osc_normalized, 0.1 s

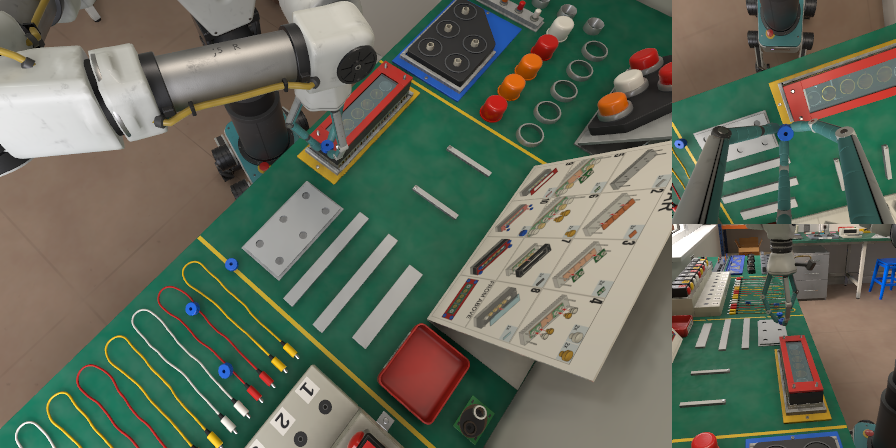R 412 30 894, 0 0 -100, 47 88 0, 20, tips 0 -14 199, 16 9 199, -14 8 199. Base. Camera 757 -139 1483, -31 17 -93, 50 87 -1

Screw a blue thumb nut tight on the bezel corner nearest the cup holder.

[0.000, 0.030, -0.017, -0.006, 0.003, 0.085, 0.94, 0.000, 0.000, 0.000, 0.000, 0.000, 0.000, 0.000, 0.000, 0.000, 0.000, 0.000, 0.000]
